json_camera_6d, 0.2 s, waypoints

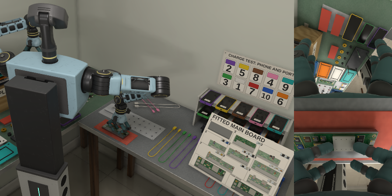R -168 199 1753, -14 89 43, 82 35 -45, 29, tips 19 -22 109, 19 23 109, -19 21 109, -19 -21 109. L -653 -237 1789, -7 84 53, 97 19 -18, 112, tips 19 66 131, 19 -66 131, -19 -66 131, -19 66 131. Base. Camera 1982, 7 -84 -53
{"right": {"position": [-0.168, 0.199, 1.753], "rotation": [0.549, -0.287, 0.785, 0.823, 0.346, -0.450], "gripper": 0.029, "thumb": [0.019, -0.022, 0.109], "index": [0.019, 0.023, 0.109], "middle": [-0.019, 0.021, 0.109], "ring": [-0.019, -0.021, 0.109]}, "left": {"position": [-0.653, -0.237, 1.789], "rotation": [0.252, -0.501, 0.828, 0.965, 0.194, -0.176], "gripper": 0.112, "thumb": [0.019, 0.066, 0.131], "index": [0.019, -0.066, 0.131], "middle": [-0.019, -0.066, 0.131], "ring": [-0.019, 0.066, 0.131]}, "base": [0.000, 0.000, 0.000]}

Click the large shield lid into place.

{"right": {"position": [-0.168, 0.198, 1.752], "rotation": [0.550, -0.289, 0.784, 0.824, 0.343, -0.452], "gripper": 0.028, "thumb": [0.019, -0.023, 0.109], "index": [0.019, 0.023, 0.109], "middle": [-0.019, 0.021, 0.109], "ring": [-0.019, -0.022, 0.109]}, "left": {"position": [-0.653, -0.237, 1.789], "rotation": [0.252, -0.501, 0.828, 0.965, 0.194, -0.176], "gripper": 0.112, "thumb": [0.019, 0.066, 0.131], "index": [0.019, -0.066, 0.131], "middle": [-0.019, -0.066, 0.131], "ring": [-0.019, 0.066, 0.131]}, "base": [0.000, 0.000, 0.000]}
